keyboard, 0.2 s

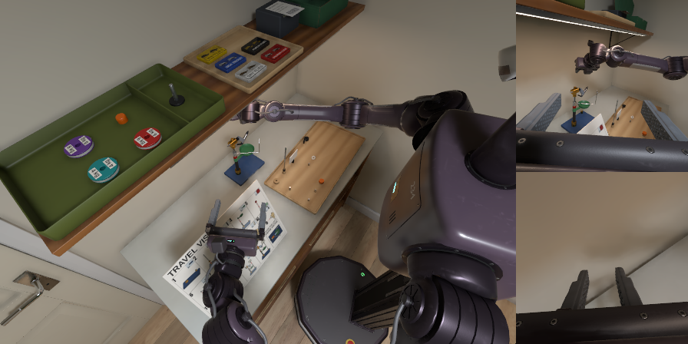R -119 686 806, -33 61 72, 93 8 36, 36. L -72 567 296, 12 8 99, 99 -3 -12, 110. Base. Camera 988, -4 81 58, 100 5 0

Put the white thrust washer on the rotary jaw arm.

R> a2 r6 w26 i6 q4 j3 z3
